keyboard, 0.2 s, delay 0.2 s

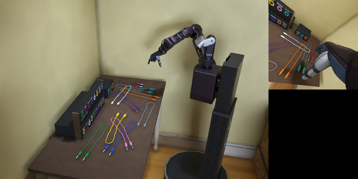R 160 766 1784, 0 100 0, -87 0 49, 61, tips 13 -11 103, 13 89 104, 5 37 62, -9 34 56, -18 33 50. Base. Camera 1054, 1 48 88, 100 -1 0

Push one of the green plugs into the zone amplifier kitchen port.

B 1 40 1.6
